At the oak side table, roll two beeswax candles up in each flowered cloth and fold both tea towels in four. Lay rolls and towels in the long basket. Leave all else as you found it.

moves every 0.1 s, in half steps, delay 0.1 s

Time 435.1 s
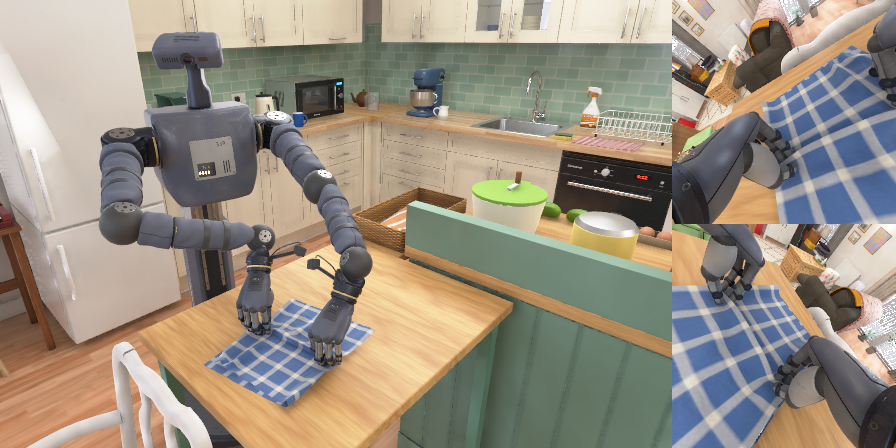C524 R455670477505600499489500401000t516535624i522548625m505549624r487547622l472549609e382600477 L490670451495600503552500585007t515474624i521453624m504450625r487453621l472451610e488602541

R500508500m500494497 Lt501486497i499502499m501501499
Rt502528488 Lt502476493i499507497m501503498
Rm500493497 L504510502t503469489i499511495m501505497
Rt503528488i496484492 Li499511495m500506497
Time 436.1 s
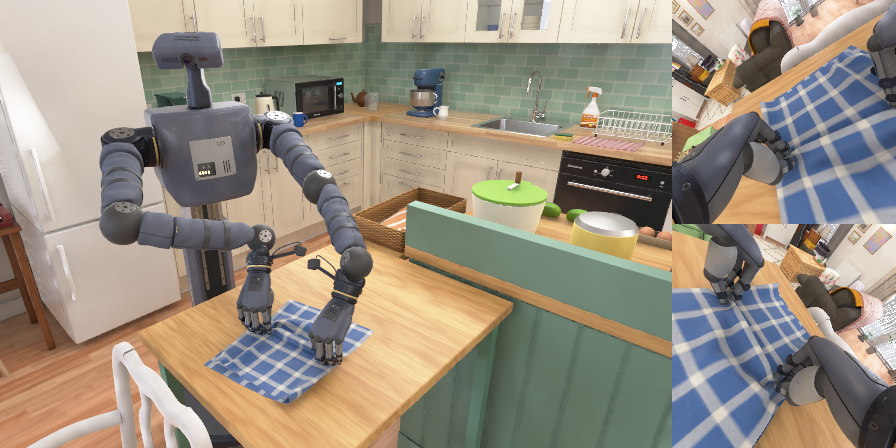C524 R455670477505600499489500401000t515537624i523549625m503547624r487547622l472549609e382600477 L490670451495600503552500585000t516466624i520452625m505453624r487454621l472451610e488602541

R499508501
Lt502472489m500507497
hold
L501510501
Lt502471488m501507496
Lm501507497
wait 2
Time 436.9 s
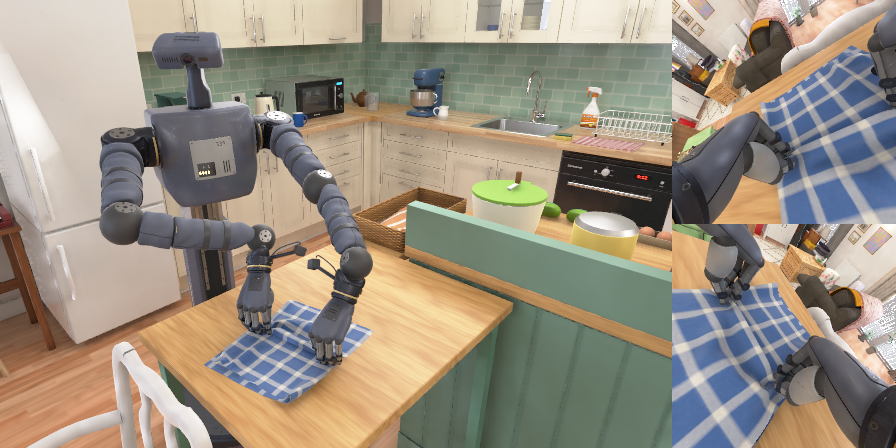C524 R455670477505600499489500401000t515537624i523549625m503547624r487547622l472549609e382600477 L490670451495600503552500585000t516466624i521453625m503455624r488454621l472451610e488602541

R499510499 L503508500
hold
hold
hold
R499502501 L504502502
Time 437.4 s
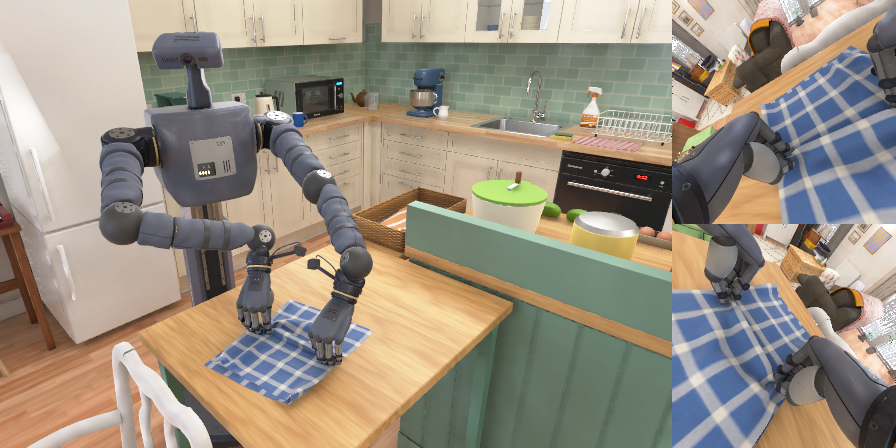C524 R455670476505600499489500401000t515537624i523549625m503547624r487547622l472549609e382600477 L490670451495600503552500585000t516466624i521453625m503455624r488454621l472451610e487602541

R499492501499500501500 L504492502499500501500
R500480500497498500500 L503480503
R501468501497498500500 L503468506496498501500t502471488
R499462501496498501500 L503462506
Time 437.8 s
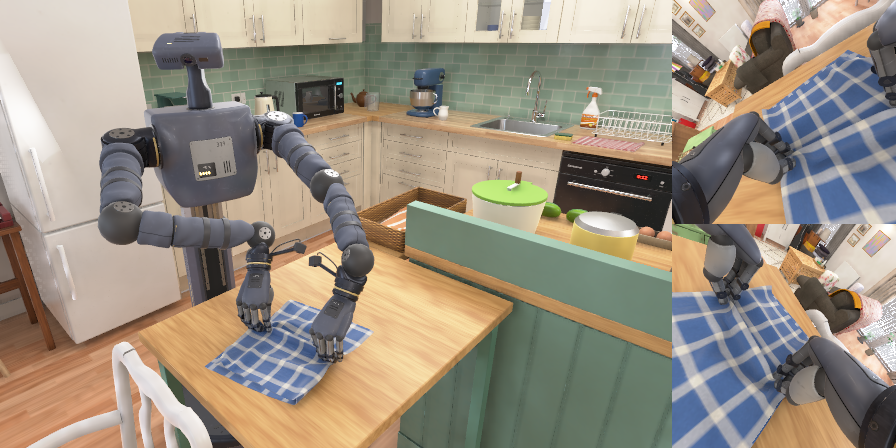C524 R455667476505600498490499401000t515539624i523549625m503547624r487547622l472549609e382599476 L491668451495600502552501585000t517466624i521453625m503456624r487453621l472451610e492602544

R499462501496498501500 L504462504497498503500
R500464500497498500500 L503464503497498503500
R500466500497498500500e502478496 L503466503497500503500t502471488
R500468500496498501500e506476497 L501468501496500501500
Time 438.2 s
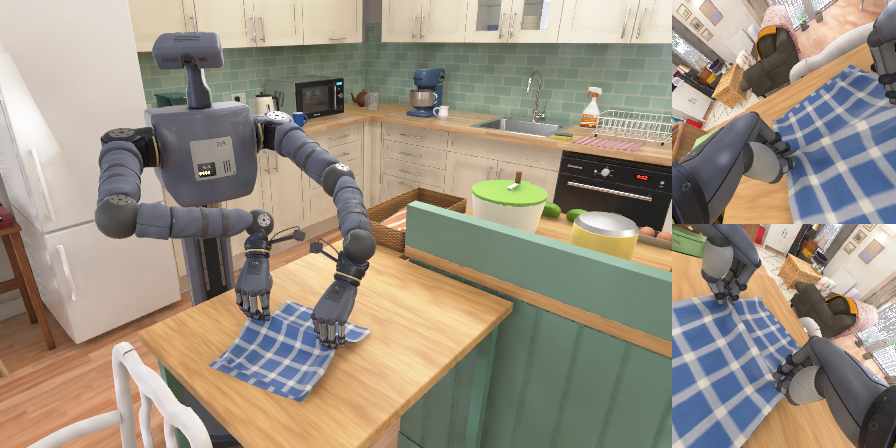C524 R455658476505600495491496400000t515539624i523549625m503547624r487547622l472549609e382593475 L491658452493600499551505586000t517465624i521452625m503456624r487453621l472451610e501599549

R500470500 L503470503
R500478503 L501478504499498501500
R500486500497500500500 L501484501
R500492500 L500492500499500501500
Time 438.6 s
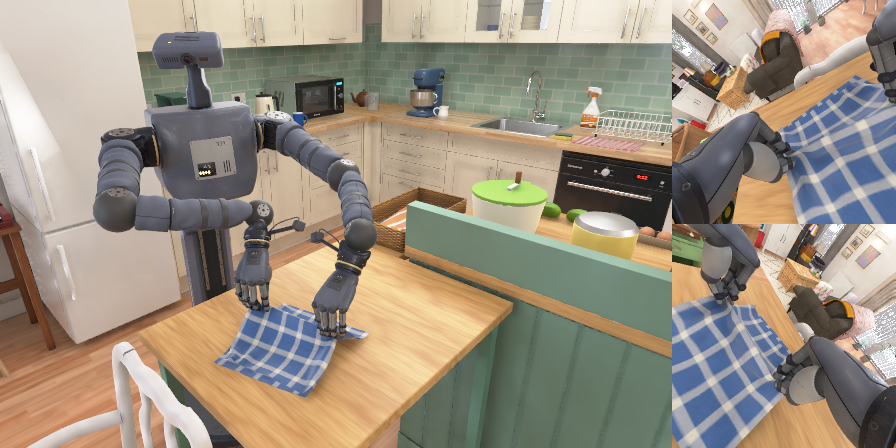C524 R455653476504600493492493401000t515539624i523549625m503547624r487547622l472549609e382590475 L492653452492600497550506586000t517465624i521452625m503456624r487453621l472451610e504597551

R500498500
hold
L500500500
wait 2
R500488500497498500500 L503488503499500501500
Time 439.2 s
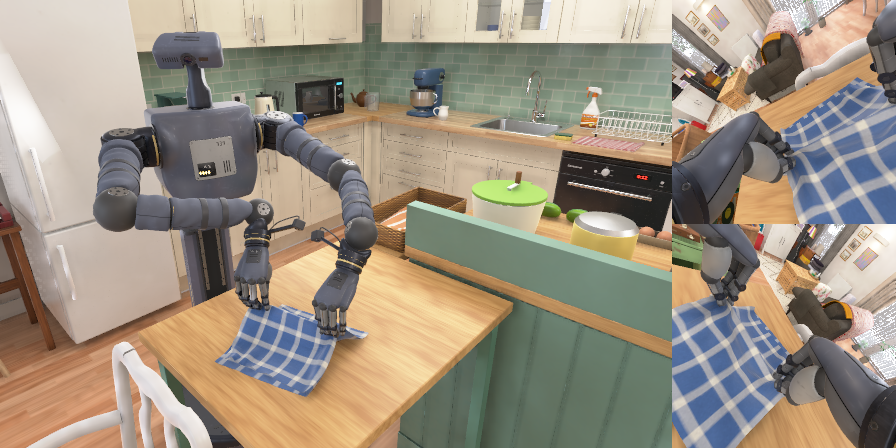C524 R455653476504600493492493401000t515539624i523549625m503547624r487547622l472549609e382590475 L492653452492600496550507586000t517465624i521452625m503456624r487453621l472451610e504597551

R501472499494494500500 L507474507494498503500
R504456499490492501500 L512456510490496504500e534484531
R506446500487490501500 L515446513489494505500
R507444502486490500500e503464497 L515442516488492508500
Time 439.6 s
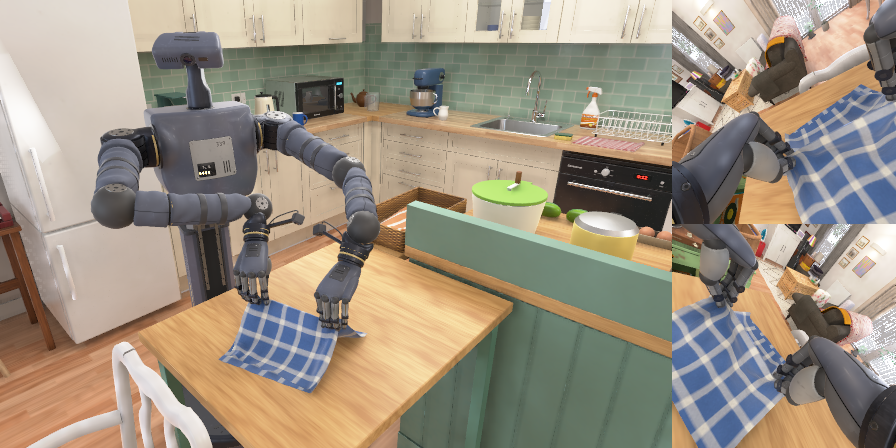C524 R455646476504599487497487401000t515539624i523549625m503547624r487547622l472549609e382585474 L494646453490599491548513587000t517465624i521452625m503456624r487453621l472451610e511594557

R507444499486490500500e504462499 L517444515488492508500
R509444497487488498500e501464499 L517442512489492505500
R507444496487488498500e497464497 L515442510489490505500
R507442496489490500500 L515444510489490505500
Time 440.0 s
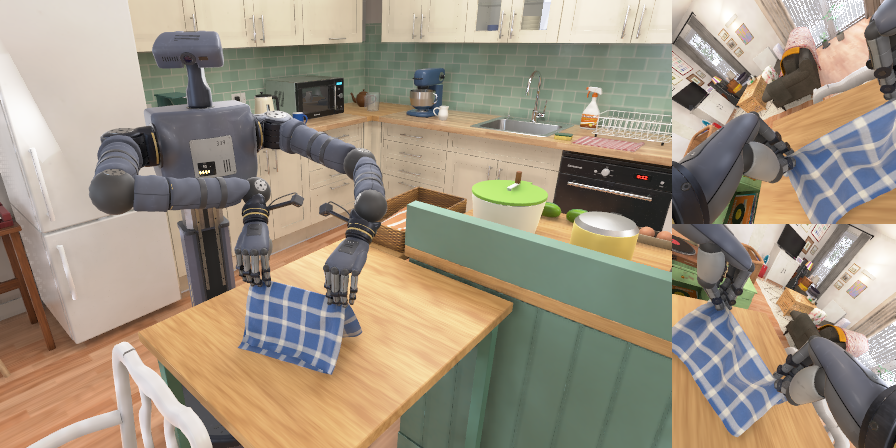C524 R457635475506597479504478402000t515539624i523548625m503547624r487547622l472549609e382579474 L497634456486597483543522588000t517465624i521452625m503457624r487453621l472451610e516592563

R510442496489490500500 L517444512490490504500
R511444498487490498500 L518444513490488504500
R513446496487490498500e500464503 L519444512489490505500
R516446499487492498500e505462506 L522446515487492504500
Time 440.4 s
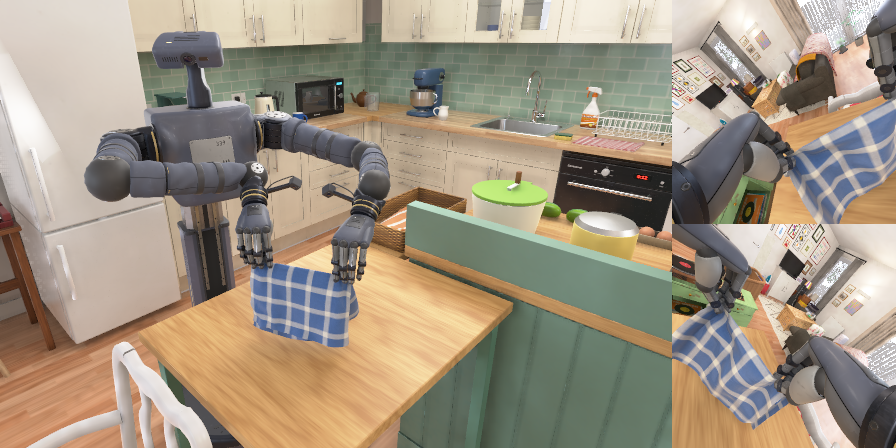C524 R460620474509595469513468406000t515539623i523548625m503547624r487547622l472549609e382570474 L501620458484595472533532589000t517465624i521452625m504457624r487453621l472451610e523588572

R518446505486494497500 L525448518487494504500
R524448511486494497500 L528450521487496504500
R528452515486494497500 L531452521486496505500e516488534
R531456518486496497500 L532454522486496505500e515492536
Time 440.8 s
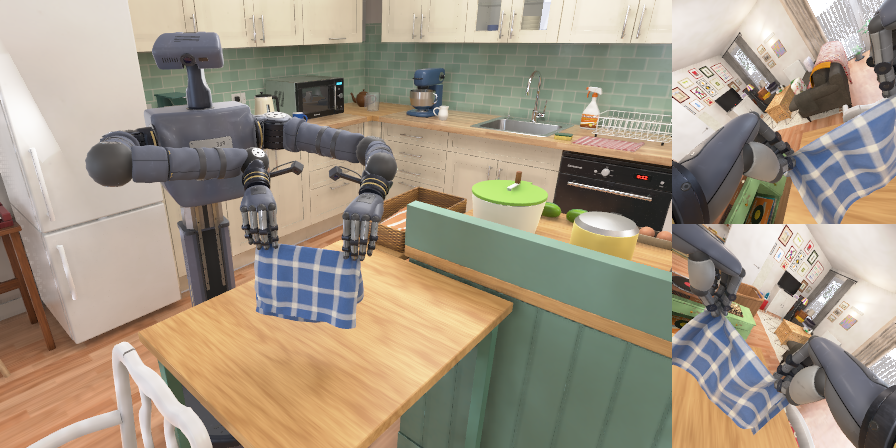C524 R465608475513591460517458411000t515539624i522548625m503547624r487547622l472549609e386563476 L507609462483591462528542587000t517465624i521452625m504457624r487453621l472451610e527586579

R529456519486496497500 L532456525487496504500
R531456521489496497500 L532460525489496502500
R532458522489496497500 L535458525489496502500
R532460522489496497500e532474525 L533458526490496504500
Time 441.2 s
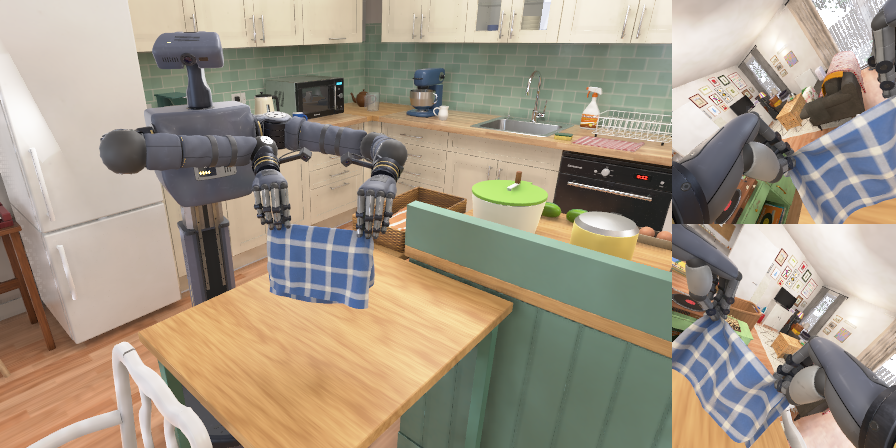C524 R471600478516587453518450415000t515539624i522548625m503547624r487547622l472549609e391559479 L514600466482587454524550583000t517465624i521452625m504457624r487453621l472451610e529585585

R533460521489498497500e530472526 L535460528490498504500
R533460524489498497500 L536460529490498504500
R535462525489496497500 L537462528491496503500
R535462525492496497500 L537464528490496501500
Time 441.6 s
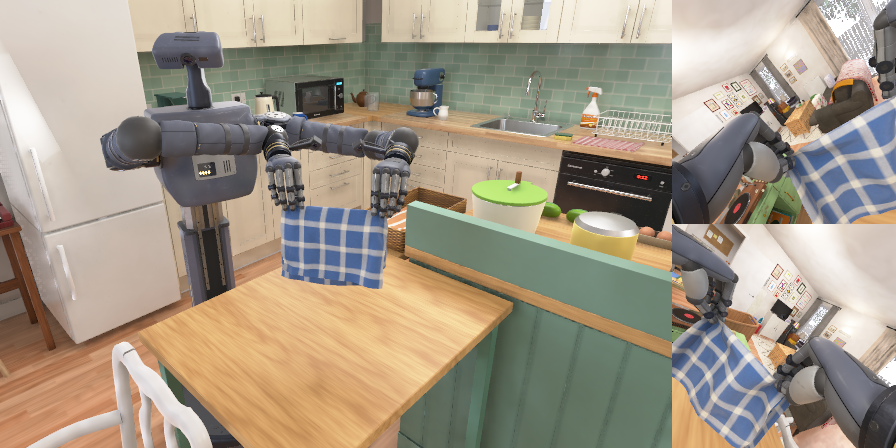C524 R479589483519581445519442421000t515539624i522548625m503547624r487547622l472549609e400553486 L523589472480582446520558579000t517465624i521452625m504457624r487453621l472451610e531585593

R536464527492496497500 L536464529490498501500
R537466528492498497500 L537466531491498503500
R537468528492498497500 L539466532491498503500
R533470526493498498500e526482533 L537470531493498501500e502492523
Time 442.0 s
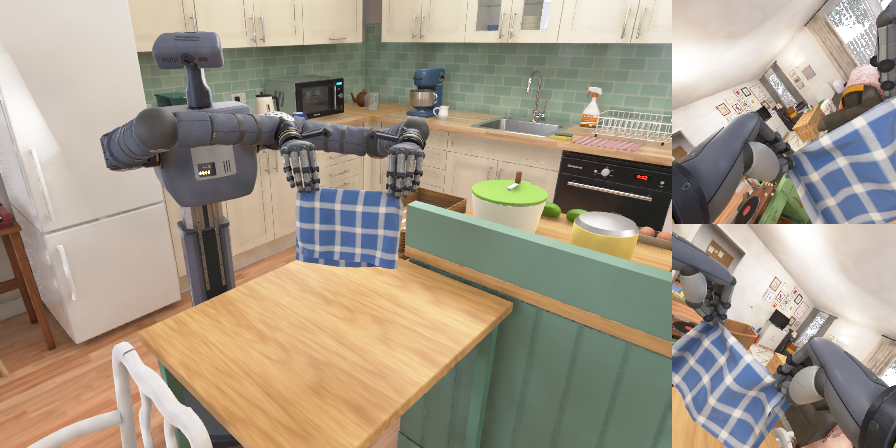C524 R487582488521578441520437425000t514539624i522548625m503547624r487547622l472549609e405551491 L530582478480578440518563576000t517465624i521452625m504457624r487453621l472451610e532586597

R530474524494498497500e523484530 L532476525496498501500
R523482519496498498500e518488525 L523480519496498501500
R515488513e512494516 L515486513
R507494504499500499500 L508494506
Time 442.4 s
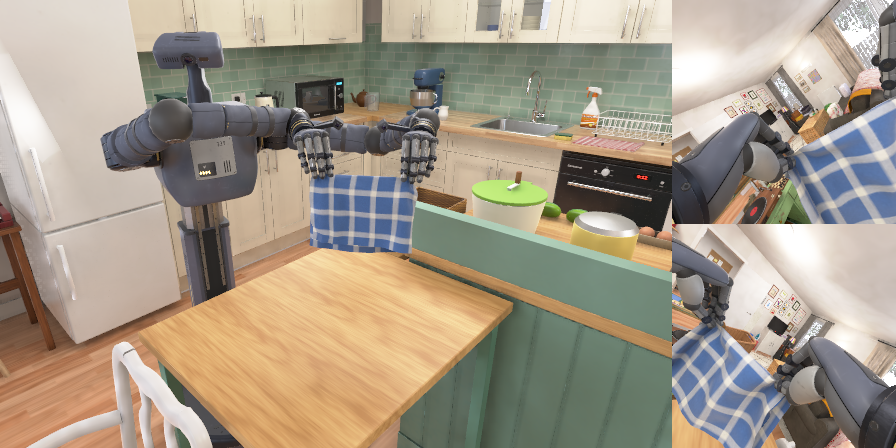C524 R495576493523575438520434428000t514539624i522548625m503547624r487547622l472549609e411548498 L538576484480574436516567573000t517465624i521452625m504457624r487453621l472451610e533584602

R501498501
hold
hold
L499498501
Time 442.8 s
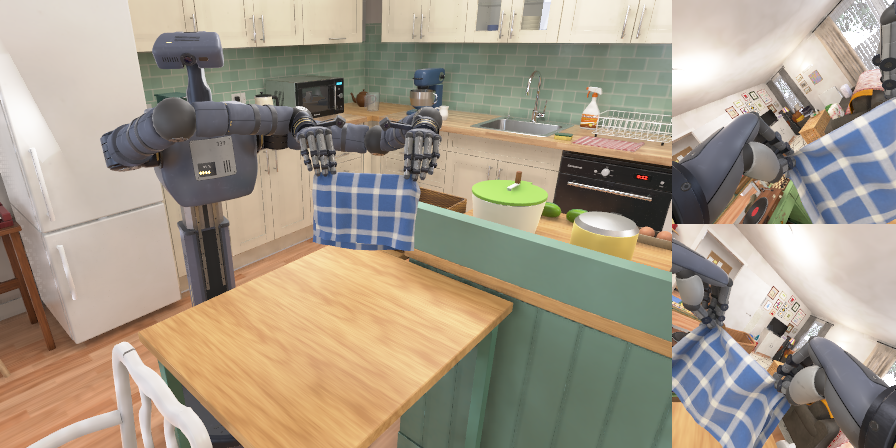C524 R495576494523574437520433428000t514539624i522548625m503547624r487547622l472549609e412548499 L539576484480575436516567573000t517465624i521452625m504457624r487453621l472451610e533584602

hold
hold
R499500499
hold
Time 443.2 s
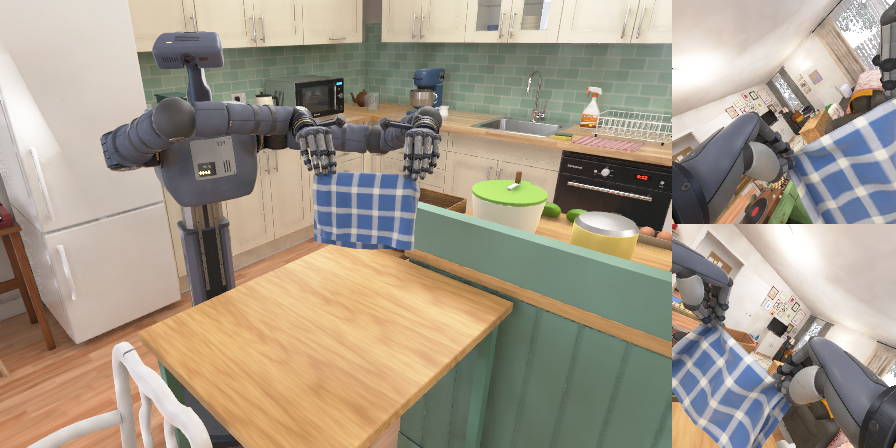C524 R495576494523574437520433428000t514539624i522548625m503547624r487547622l472549609e411548499 L539576484480575436516567573000t517465624i521452625m504457624r487453621l472451610e533584602

hold
hold
hold
hold
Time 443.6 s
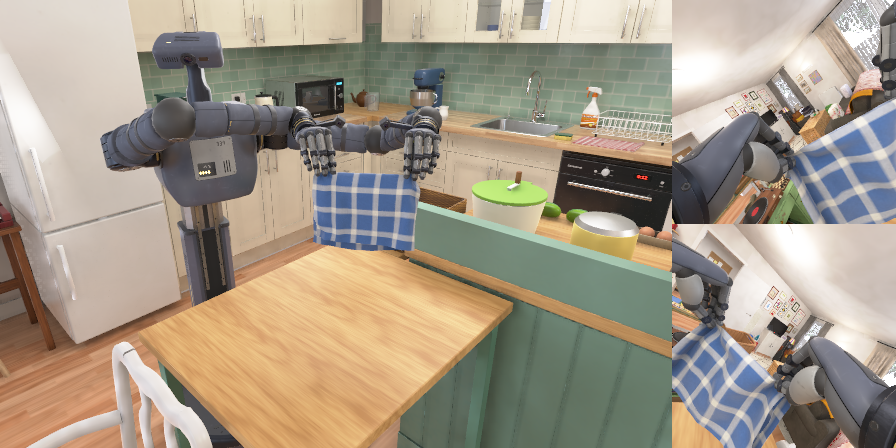C524 R495576494523574437520433428000t514539624i522548625m503547624r487547622l472549609e411548498 L539576484480575436516567573000t517465624i521452625m504457624r487453621l472451610e533584602

hold
hold
hold
hold
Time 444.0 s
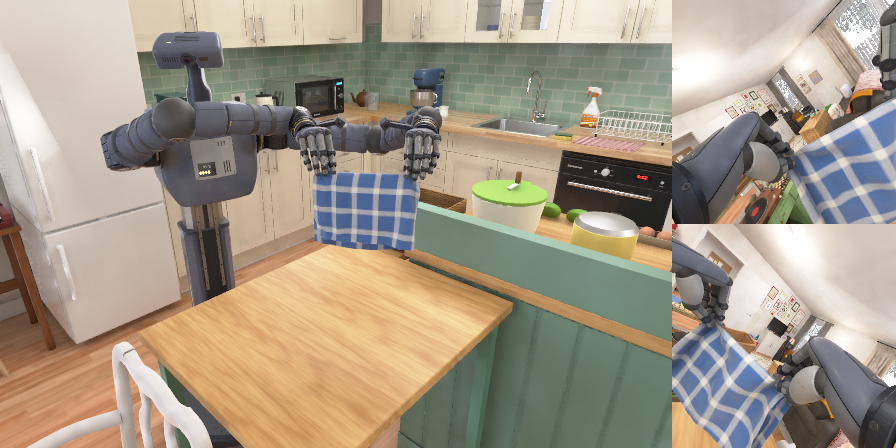C524 R495576494523574437520433428000t514539624i522548625m503547624r487547622l472549609e411548498 L539576484480575436516567573000t517465624i521452625m504457624r487453621l472451610e533584602

hold
hold
hold
hold
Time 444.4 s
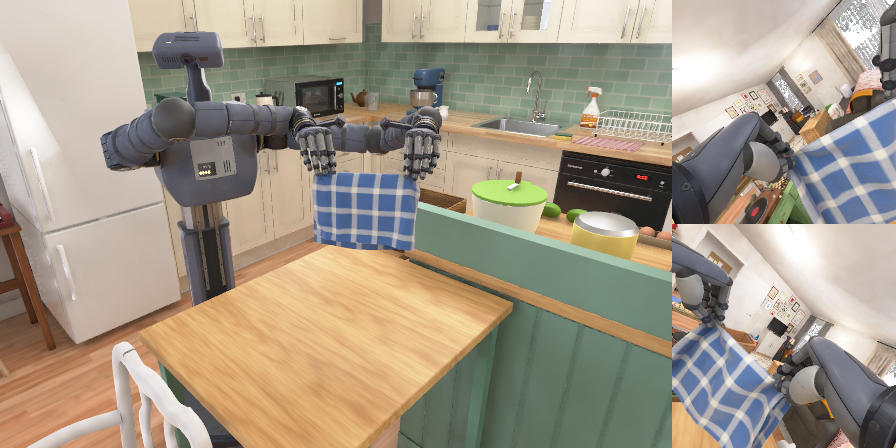C524 R495576494523574437520433428000t514539624i522548625m503547624r487547622l472549609e411548498 L539576484480575436516567573000t517465624i521452625m504457624r487453621l472451610e533584602

hold
hold
hold
hold
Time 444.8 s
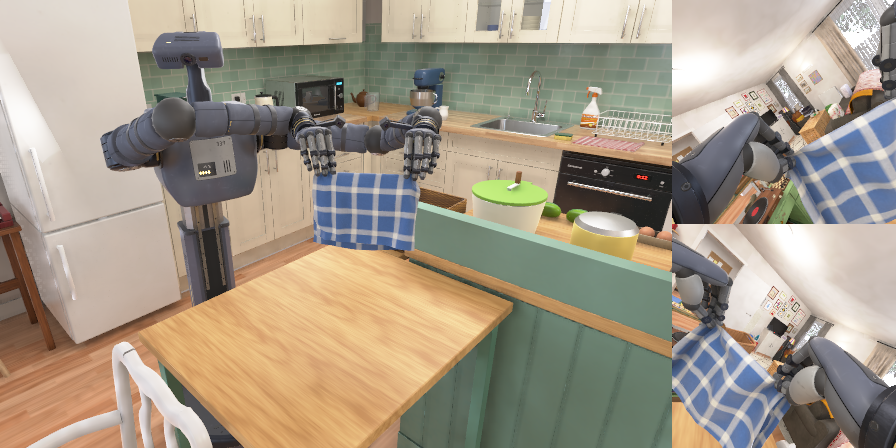C524 R495576494523574437520433428000t514539624i522548625m503547624r487547622l472549609e411548498 L539576484480575436516567573000t517465624i521452625m504457624r487453621l472451610e533584602

hold
hold
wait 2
B500500505
B500500513
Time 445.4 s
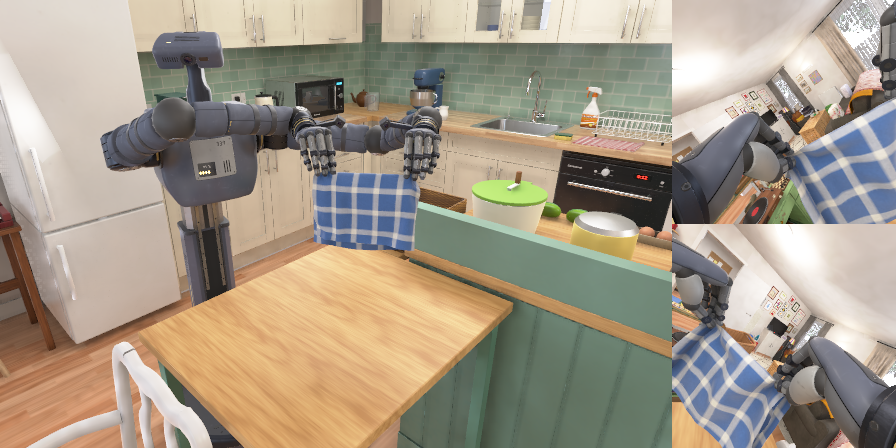C524 R495576494523574437520433428000t514539624i522548625m503547624r487547622l472549609e412548499 L539576485481575436516567573000t517465624i521452625m504457624r487453621l472451610e533584603

B500500524
R501498504 L501500504 B500500533
R503498506 L503500506 B500500541
B500500549
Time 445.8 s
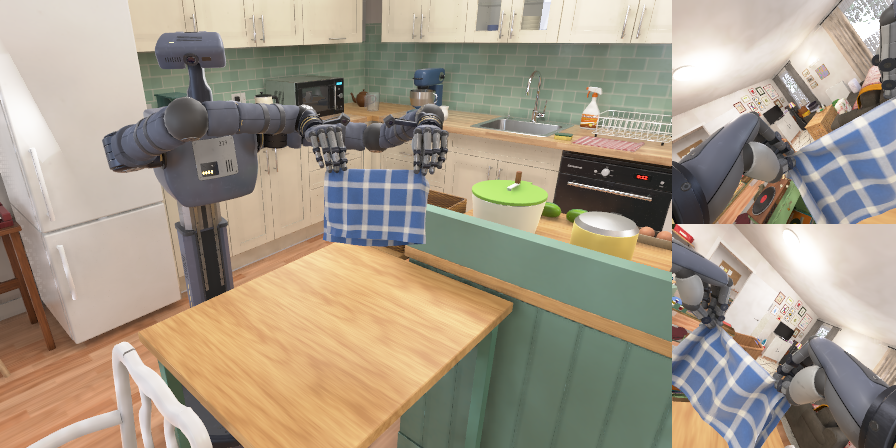C524 R505576504529574440527433430000t514539623i522547625m503547624r487547622l472549609e421548501 L549576499487575435509566574000t517465624i521452625m504457624r487453621l472451610e531584616

L500498503 B500500556
L500498503 B500500562
R500500503 B500500568
R500500503500498500500 L500500503 B500500572
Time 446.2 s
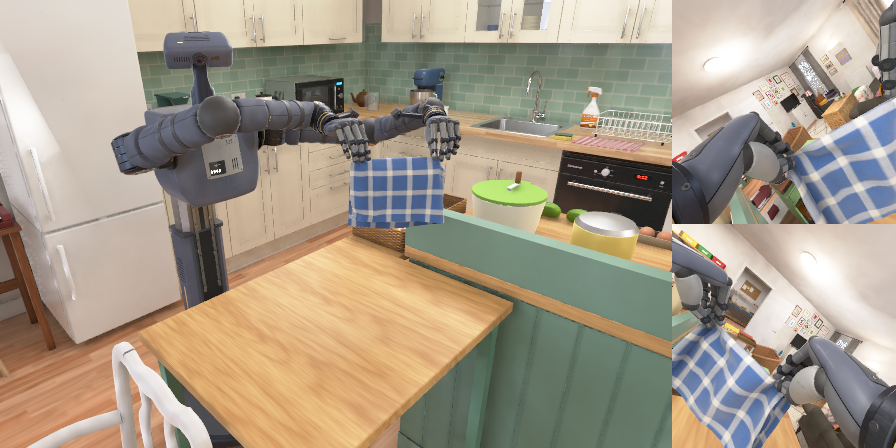C524 R518576524539574445538433436000t514539623i522547625m503547624r487547622l472549609e434548506 L563576526498575433497567575000t517465624i521452625m504457624r487453621l472451610e527584635

B500500575
B500500578
B500500580
B500500579
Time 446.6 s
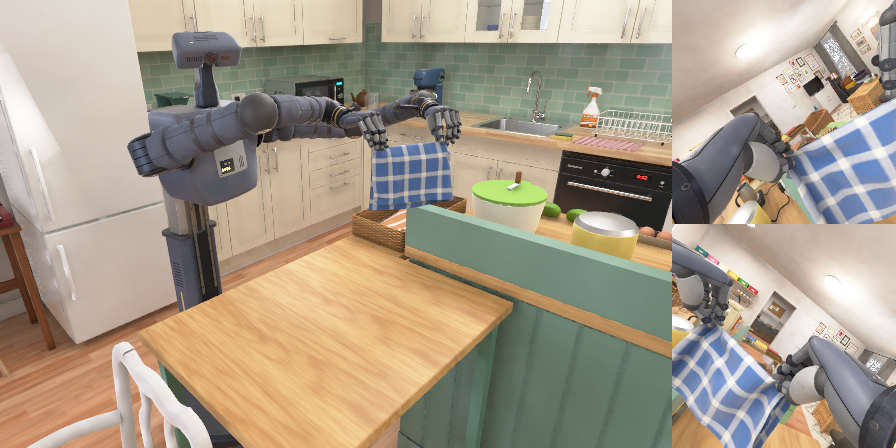C524 R532576555551575457552433447000t514539623i522547624m503547625r487547622l472549609e454548517 L575576568513575435479567572000t517465624i521452625m504457624r487453621l472451610e515584665

R499498501 B500500578
B500500576
B500500573
B500500568
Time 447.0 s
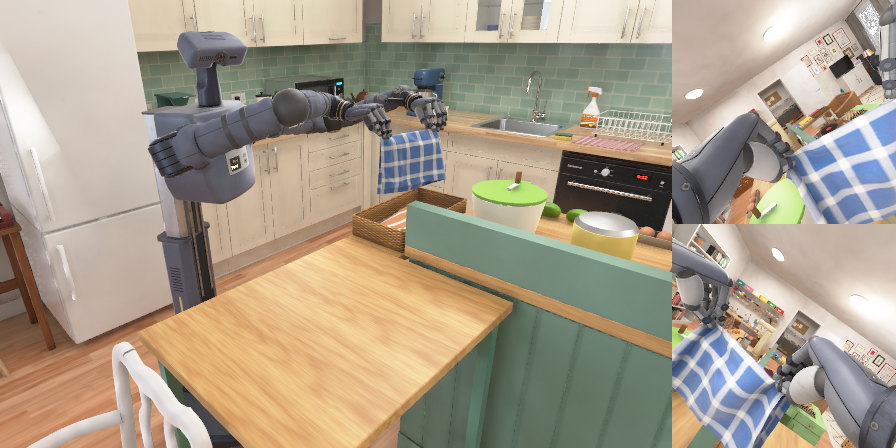C524 R538576590559575470564433461000t513539623i522546624m503548625r487547622l472549609e471548534 L576576612528574440463567565000t517465624i521452625m504457624r487453621l472451610e495584692

B500500562
B500500555
R499500496 B500500549
B500500541
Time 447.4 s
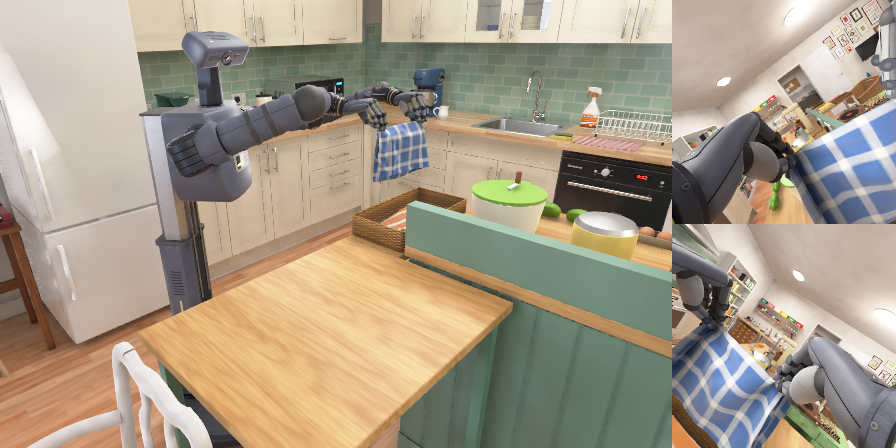C524 R536576619564574482570433475000t513539623i522546624m503548625r487547622l472549609e483548553 L569576649540574447450567556000t517465624i521452625m504457624r487453621l472451610e470584712

L502498496 B500500532
B500500523
R502500496 L500500494 B500500514
R502500493 L500500494
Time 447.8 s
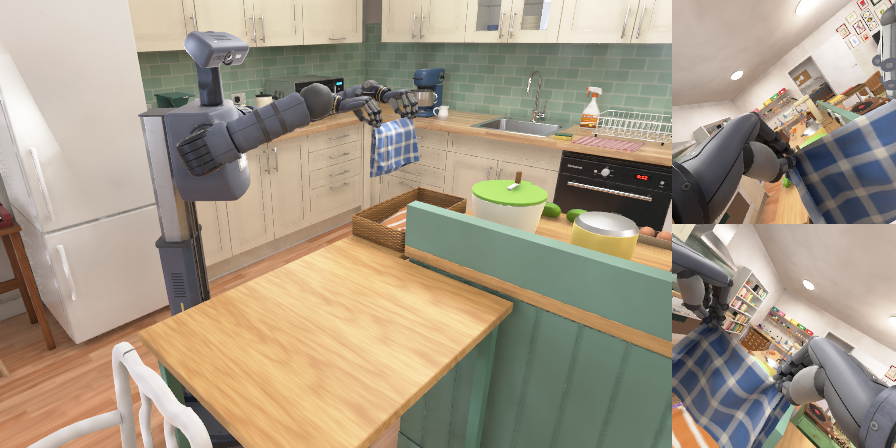C524 R534576630566574487572433480000t513539623i522545624m503548625r487547622l472549609e486548560 L564576662544574450446567552000t517465624i521452625m504457624r487453621l472451610e461584718

hold
R500500497
hold
hold
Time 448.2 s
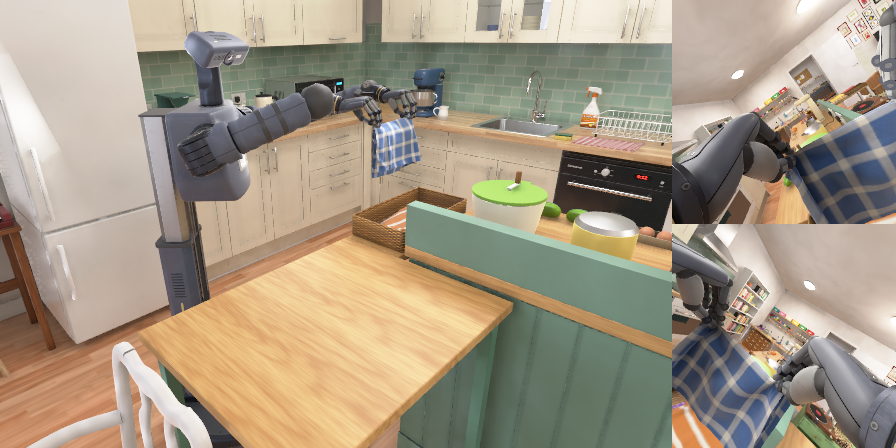C524 R534576629566575488572433480000t513539623i522545624m503548625r487547622l472549609e486548560 L565576661544575450446567552000t517465624i521452625m504457624r487453621l472451610e461584718

hold
hold
hold
hold
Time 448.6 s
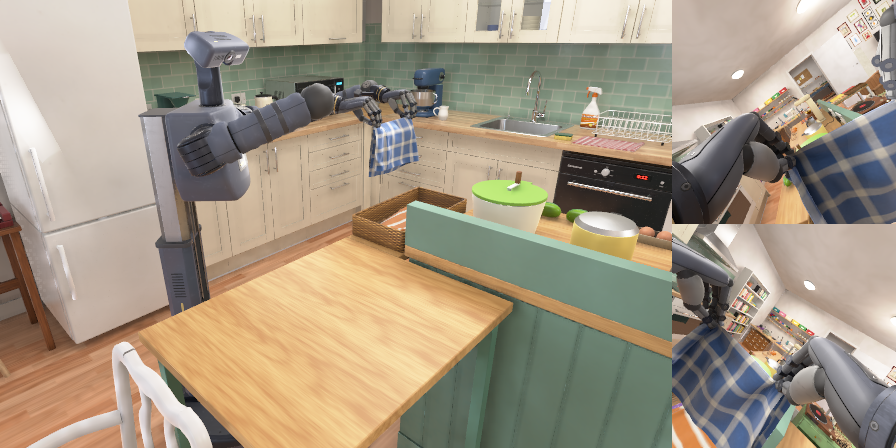C524 R534576629566575488572433480000t513539623i522545624m503548625r487547622l472549609e486548560 L565576661544575450446567552000t517465624i521452625m504457624r487453621l472451610e461584718

hold
hold
hold
hold
